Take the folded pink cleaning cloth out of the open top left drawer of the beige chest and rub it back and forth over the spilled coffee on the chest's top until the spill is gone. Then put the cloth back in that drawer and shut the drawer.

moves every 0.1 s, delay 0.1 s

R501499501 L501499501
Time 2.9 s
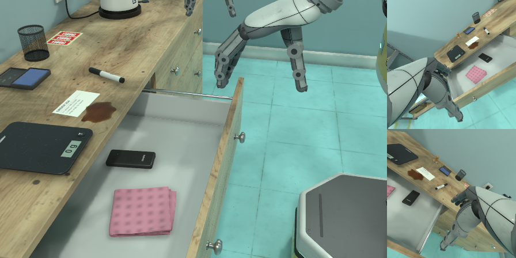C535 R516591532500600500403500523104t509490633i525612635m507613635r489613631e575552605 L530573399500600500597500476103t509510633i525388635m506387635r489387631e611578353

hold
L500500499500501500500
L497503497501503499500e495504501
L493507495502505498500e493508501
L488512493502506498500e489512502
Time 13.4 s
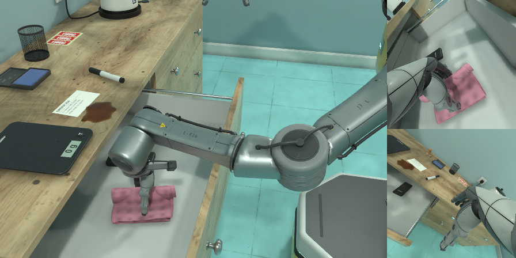C535 R528590554500600500403500523104t509490633i525612635m507613635r489613631e590553626 L472682442500599484504484401065t512490634i524411636m507406635r489390632e553617402

L503503501t502474496i500509499m500508500
L503503501t502475496i499509499m500508500r500502500
L502504500t502477495i499510498m500509499r500502500
L502504499t501480495i499510498m500508499r500502500
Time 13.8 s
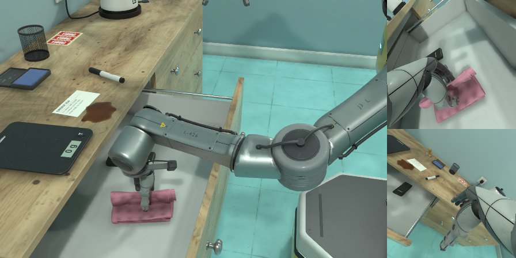C535 R528590554500600500403500523104t509490633i525612635m507613635r489613631e590553626 L472682441500599484504484401039t515474633i524421635m506415635r489392632e553617402

L502504499t501481495i500510498m500507499r500503500
L502504499t501481495i500512498m500506499r500503500
L502504499t501479494i499513497m500506499r500503500
L502504499t501478494i499515497m500506499r500503500
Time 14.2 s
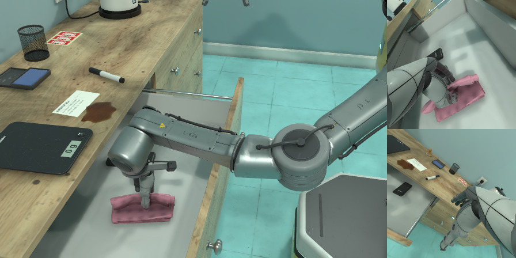C535 R528590554500600500403500523104t509490633i525612635m507613635r489613631e590553626 L472682441500599485504485401029t516469632i525423635m507422634r489395632e553617402

L502504498t501477493i499516496m500507498r500503500
Lt501476493i499517496m500508498r500503500
L502505498t501477493r500504500
L502505498t501477493m499509498
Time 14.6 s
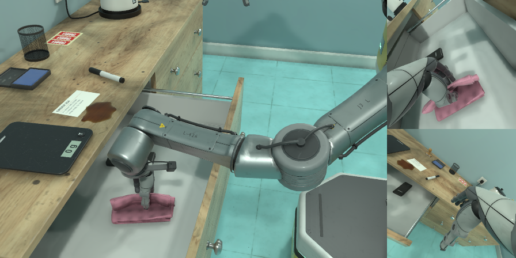C535 R528590554500600500403500523104t509490633i525612635m507613635r489613631e590553626 L472682441500599485504485401028t516467632i525423635m507422635r489399632e553617402

L503505498t501478492i498518495r500504500
Lt501478492r500504500
Lt501478493r500504500
Lt501478493r500504500
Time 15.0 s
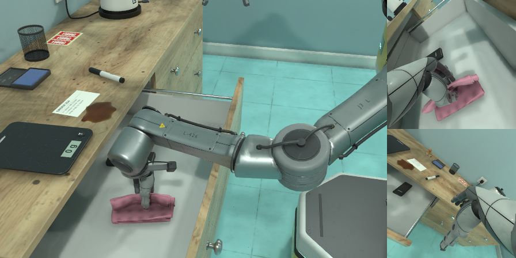C535 R528591554500600500403500523104t509490633i525612635m507613635r489613631e590553626 L472682440500599485504485401027t516466632i524423635m506422635r489404632e553617402

Lt501479493r500504500
L502505498t501478493r500504499
Lt501478493r500504499
L502503498t501479493r500505500
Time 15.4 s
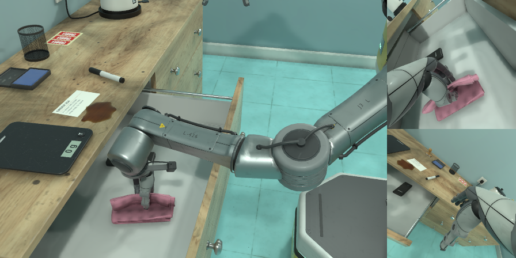C535 R528590554500600500403500523104t509490633i525612635m507613635r489613631e590553626 L472681440500599485504485401027t516466632i524423635m506422635r489409631e553617402

L502496498t501479493m500510497r500505500
L502486498t501479493r500504500
L502473499t501479493r500504500
L502464501501498500500t501479492r500504500
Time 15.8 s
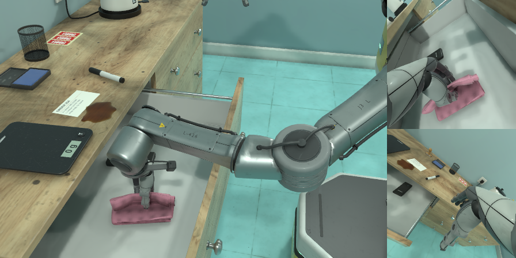C535 R527591554500600500403500523104t509490633i525612635m507613635r489613631e590553626 L472680440501599485504485401026t516466632i524423635m507423635r489415631e553616400

L502467501501492501500t501479492r500504500
L501475501502486501500t500479492r500504500
L500479499503482501500t500479493r500504500
L501479500503481502500t500479493r500504499
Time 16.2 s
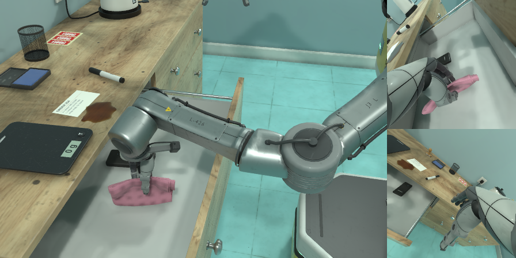C535 R528590554500600500403500523104t509490633i525612635m507613635r489613631e590553626 L472667440501599487515487402026t516466632i524423635m507423635r489420631e555612395

L501478501502481502500t500479493r500504499
L502478501502481502500t500479493e509492486
L503476504502481502500t500478492
L504475507502482502500t500478492
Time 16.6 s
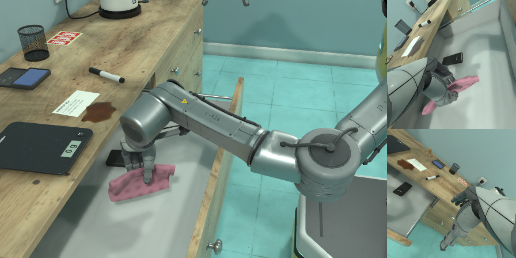C535 R528590554500600500403500523104t509490633i525612635m507613635r489613631e590552626 L472658440502600491542491410026t516466632i524424635m507423635r489422631e560609387

L505474511502482502500t500478492
L505471516503481502500t500478493r500502500
L507467521503481502500t500478493
L509464525502481502500t500478493
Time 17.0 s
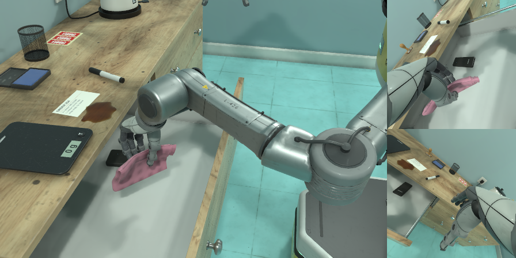C535 R528591554500600500403500523104t509490633i525612635m507613635r489613631e590552626 L474647444501600494566495425026t516466632i524424635m507423635r489422631e563606383

L510462529502481502500t500478492r500503500
L510461533502481502500t500478492m500509497
L511460536502481501500t500478492
L512459537502481501500t500478492r500504499
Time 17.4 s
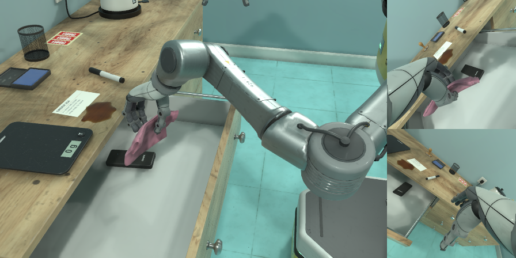C535 R528591554500600500403500523104t509490633i525612635m507613635r489613631e590552626 L478632456499600498584499446026t516466632i524424635m507423635r489423631e561603384

L511460536502481502500t500478492
L505463534502482502500t500478492
L487474528501488501500t499479492
L467485523500494500500t499479492
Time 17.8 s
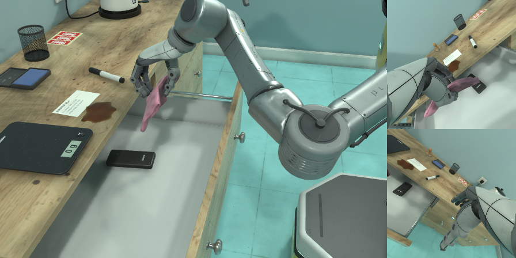C535 R528590554500600500403500523104t509490633i525612635m507613635r489613631e590552626 L481616471497600501596503471026t516466632i524424635m507423635r489423631e552600394

L454494517t499478492
L449498513t499478493r500503500
L449501511t499478493
L452504510t499478493
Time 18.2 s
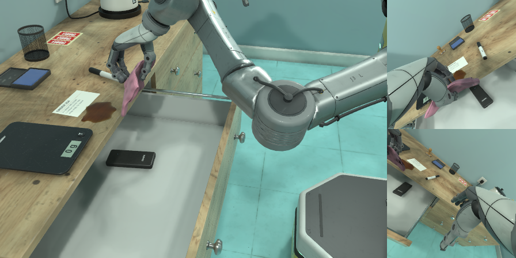C535 R528591554500600500403500523104t509490633i525612635m507613635r489613631e590552626 L464612479498600500597502477026t516467632i524424635m507424635r489423631e543597410

L465514508t499478492r500504499
L481525504t499478492
L498529499t499478492
L511527496t499478492e508517487
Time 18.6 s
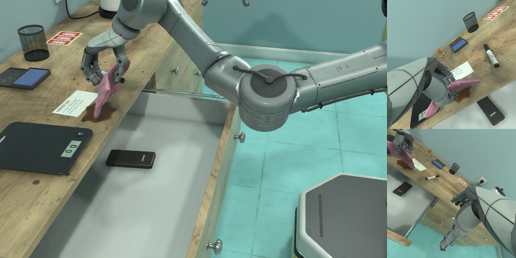C535 R528591554500600500403500523104t509490633i525612635m507613635r489613631e590552626 L449617483498600500597502477026t516467632i524424635m507424635r489423631e538596422

L520521495t499478492
L523516494t499477492i499518495m500510497
L521513495t499476492
L519510496t499476491
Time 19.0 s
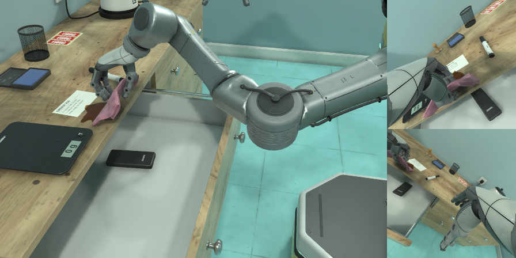C535 R528590554500600500403500523104t509490633i525612635m507613635r489613631e590552626 L455627482496600500597504477025t516467632i524426635m507425634r489424631e542603415

L518509497t499475491i498516496
L515507497t499475491
L510505497t500475491r500502500
Lt500474490m499509497
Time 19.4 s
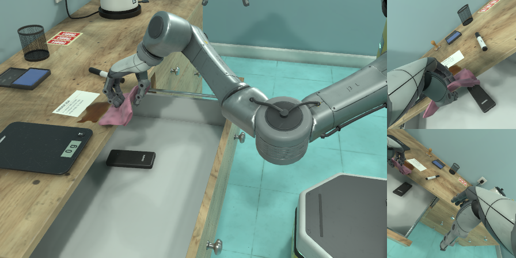C535 R528590554500600500403500523104t509490633i525612635m507613635r489613631e590552626 L462630480496600501597505477025t516467633i524425635m507425634r489424631e545607409

Lt500474491i499517495
L501503500t500474491r500503499
L500503500t499474491
L495502500t500474490
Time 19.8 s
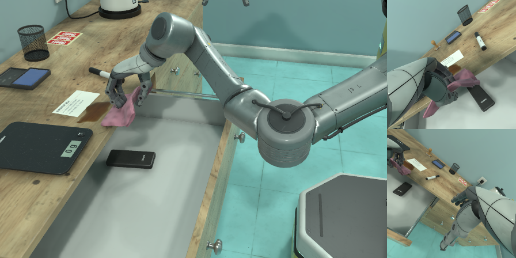C535 R528591554500600500403500523104t509490633i525612635m507613635r489613631e590553626 L463631480495600501597505477026t516467633i524426635m507425634r489424631e546607408

L487501501t500474490r500502500
L475501504t500473490
L465501506t500473490i499515496
L461502507500500500500t500473490m500508498r500503500
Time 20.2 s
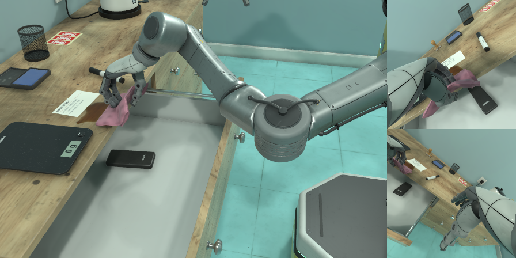C535 R528590554500600500403500523104t509490633i525612635m507613635r489613631e590553626 L457630480497600501597504476025t516468633i525427635m507426634r489425631e544606413

L463502507t500472490
L471502505t500472490m500507498
L481502502t500472490r500503499
L497502499t500472490
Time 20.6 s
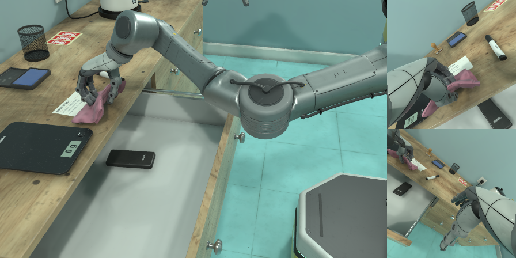C535 R528591554500600500403500523104t509490633i525612635m507613635r489613631e590552626 L443630483497600501597503476025t516468633i525427635m507426634r489425632e538602425

L511502497t500472490
L525502494t500473490
L535502491t499474490i498516495m499509497e512509471
L540502490t499474490e513508470
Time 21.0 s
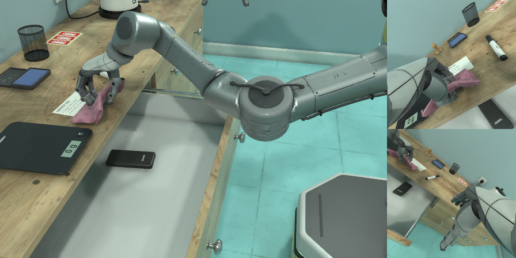C535 R528591554500600500403500523104t509490633i525612635m507613635r489613631e590552626 L445630483495600501597505477025t516467633i525426635m507425634r489424632e540604422

L539501491t499474490e513506473
L531501493t499474490
L520501496t499474490
L505501501t499474490
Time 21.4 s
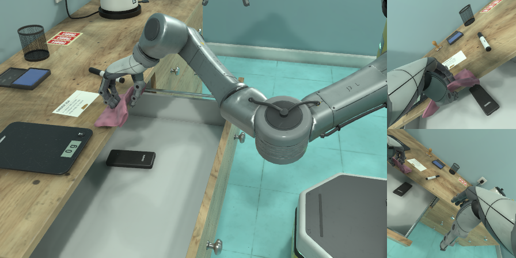C535 R528590554500600500403500523104t509490633i525612635m507613635r489613631e590553626 L460631479495600501597506477025t516467633i524426635m506425634r489425632e545607409

L492502506t499474490
L478502510t499473490m500507498
L467502512t499472489i499515496
L463502513t499472489
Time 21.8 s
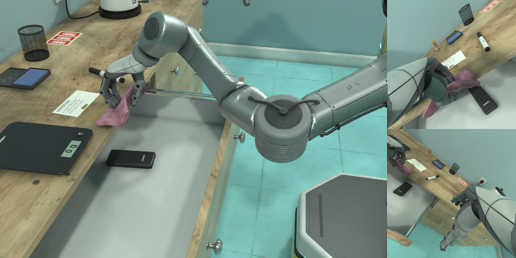C535 R528590554500600500403500523104t509490633i525612635m507613635r489613631e590553626 L457630480496600501597504477025t516468633i524427634m506426634r489425631e544606412

L464502513t499472490
L471502511t500471489i499513496
L482503508t500471489i499512497
L497503503t500471489m500505499
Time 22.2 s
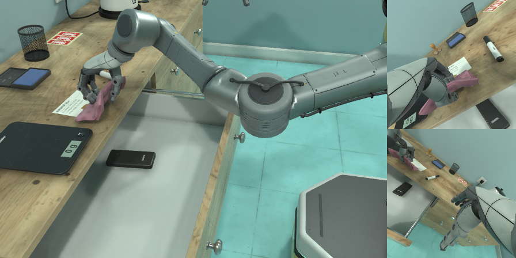C535 R528590554500600500403500523104t509490633i525612635m507613635r489613631e590553626 L443630485497600501597503476024t515469633i525429634m507427633r489426631e538602426

L511503499t500471489
L525503495t499472489
L536503492t499474490i498515496m500507498
L540502490t499474490m500508498e513508469
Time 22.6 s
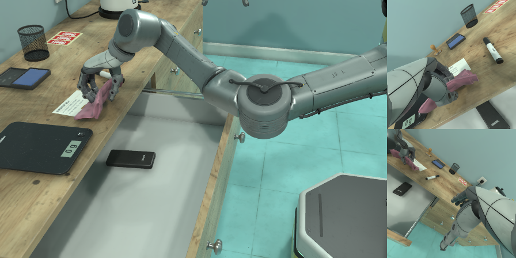C535 R528591554500600500403500523104t509490633i525612635m507613635r489613631e590553626 L446630486495600501597505476024t516467633i525427635m507426634r489425632e539603424

L539502490t499474490i498516495
L531502493t499474490
L522501495t499474490i499516495
L513493497t499474490
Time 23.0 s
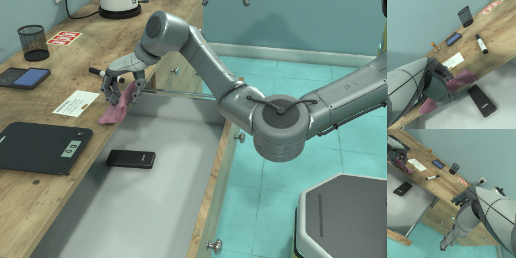C535 R528590554500600500403500523104t509490633i525612635m507613635r489613631e590553626 L460630482494600502597506477024t516467633i524426635m507426634r489425632e545607411

L508483496t499474490
L507467496t498475490
L512456494t498475490
L526460491t498475490
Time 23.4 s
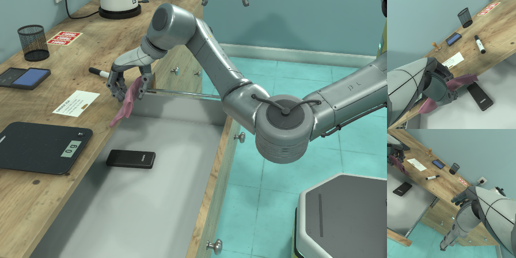C535 R528591554500600500403500523104t509490633i525612635m507613635r489613631e590553626 L464624480496600501597504477022t516466633i524427635m507426634r489425631e545604408

L538471487t498475490
L542486476t498476490
L540495466t498476490r500504499
L533501458t498476490e531495457
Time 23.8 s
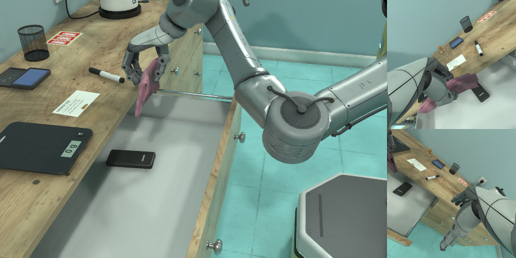C535 R528591554500600500403500523104t509490633i525612635m507613635r489613631e590552626 L478611474496600501597505477022t516465633i524427635m507426634r489425631e549599399

L526502457t498476491
L519501465t498476491
L513501477t498476491
L507500489t498476490
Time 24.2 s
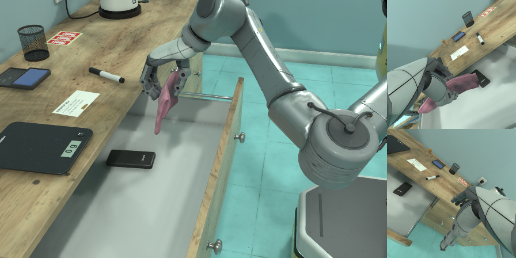C535 R528590554500600500403500523104t509490633i525612635m507613635r489613631e590553626 L488612457496600501597504476022t516465633i524427635m507427634r489425631e562597382

Lt498476490
Lt498476490
Lt497476490
L500498501t497476491
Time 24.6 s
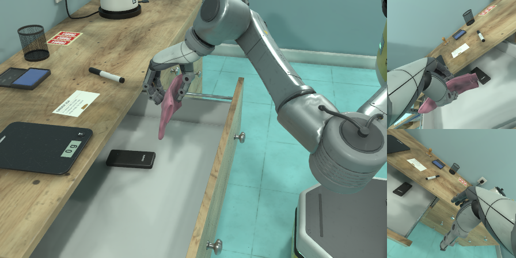C535 R528591554500600500403500523104t509490633i525612635m507613635r489613631e590553626 L490613454497600501597504476022t516465632i524427635m507427634r489425631e564596379

L496498506t497476491
L490499514t497476491
L481499525t497476490
L474498533t497475490
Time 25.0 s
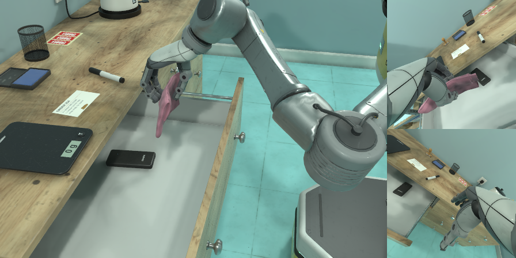C535 R528590554500600500403500523104t509490633i525612635m507613635r489613631e590552626 L488612457497600501597503476022t516465633i524427635m507427634r489425631e561597382

L469498538t497475490
L466498539t497476490
L463498535t497476490
L459498531t497476490
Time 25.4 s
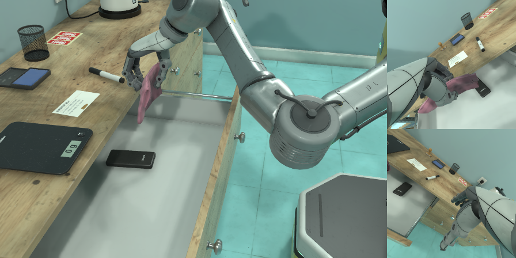C535 R528591554500600500403500523104t509490633i525612635m507613635r489613631e590552626 L475612472498600501597502476022t516465632i524427635m507427634r489425631e549598399

L455498525t497476490
L452498519t497476491
L450498514t497476491
L450499512t497476491
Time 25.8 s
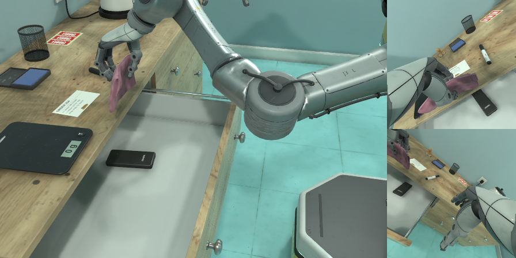C535 R528591554500600500403500523104t509490633i525612635m507613635r489613631e590552626 L456612483498600501597502476022t516465632i524427635m507427634r489425631e540595417

L452501511t497476490r501503499
L456505510t497475490
L471515506t496475490
L486525502t496476490
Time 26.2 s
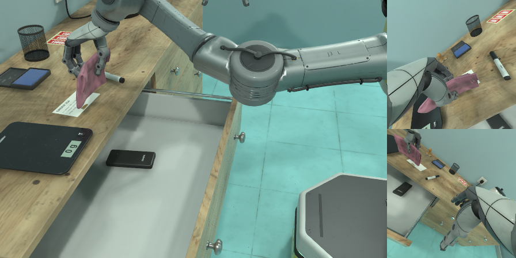C535 R528591554500600500403500523104t509490633i525612635m507613635r489613631e590552626 L435613488499600501597501476022t516465632i524427635m507427634r490425631e534588438

L502528498t496476490
L513524496t496475490e506522481
L520518494t496476490e506519475
L522513494t496476490
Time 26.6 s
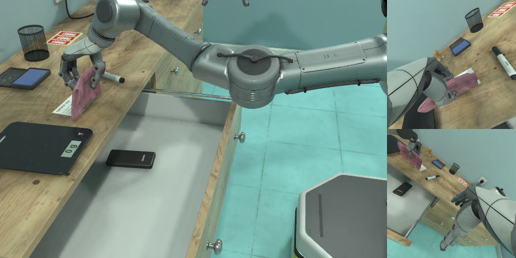C535 R528591554500600500403500523104t509490633i525612635m507613635r489613631e590552626 L434624489497600501597503476022t516465632i524427635m507427634r490425631e535594438

L521515495t496477491
L518515496t496476490i499514496
L516509496t496476490r500502500
L515506496t496475490m499506498
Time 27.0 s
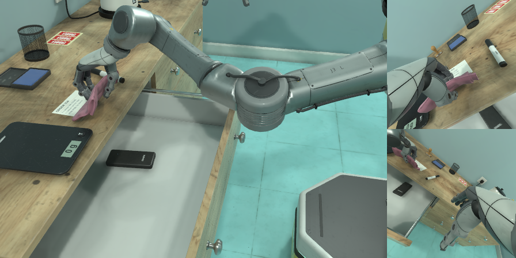C535 R528591554500600500403500523104t509490633i525612635m507613635r489613631e590552626 L442629487496600501597504476022t516466632i525428634m507427634r490425631e538601428

L505505499t496475490i498514496
L492504501t496475490r500504499
L481504504t496474490
L474504506t497473490i499513497m500506499
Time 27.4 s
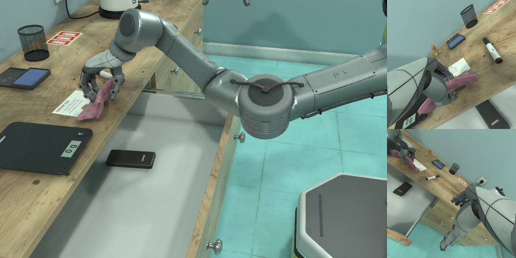C535 R528590554500600500403500523104t509490633i525612635m507613635r489613631e590552626 L444630486496600501597505476023t516467632i524428634m506427634r490425631e538602426

L477504506t497473490m500505499r500502500
L485504503t497472490
L497504500t497471489i499511497
L508505498t497471489r500503499
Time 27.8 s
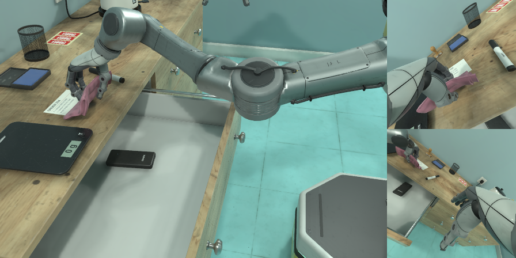C535 R528590554500600500403500523104t509490633i525612635m507613635r489613631e590552626 L435630488497600501597504476023t516468633i524429635m506428634r490426631e536598436

L519505495t497472489
L527504493t496474490i499514496m500507499
L526504493t496475490i499515496e506507479
L518504496t496475490
